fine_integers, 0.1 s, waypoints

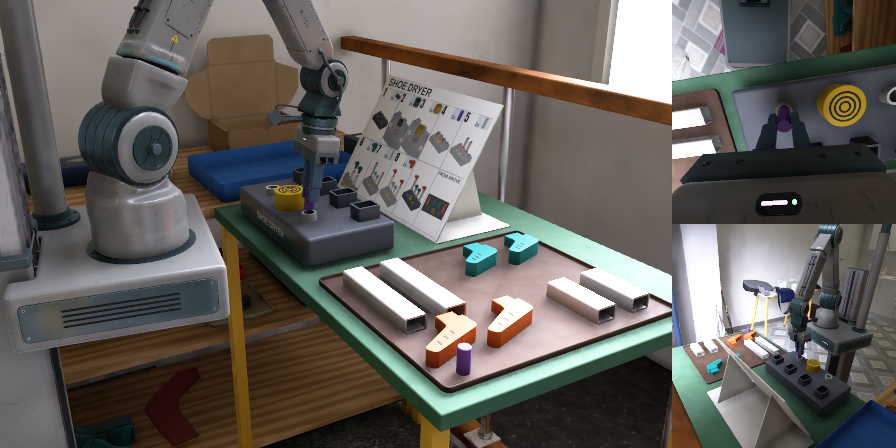R 386 188 117, -15 -1 -99, -10 99 0, 19. Base. Camera 37 -1063 560, 28 89 -36, 95 -31 -2
38643,18762,11716,1538,-29853,98,1888,0,0,0

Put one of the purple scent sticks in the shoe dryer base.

38680,18700,11092,1571,-29827,38,1336,1,0,1
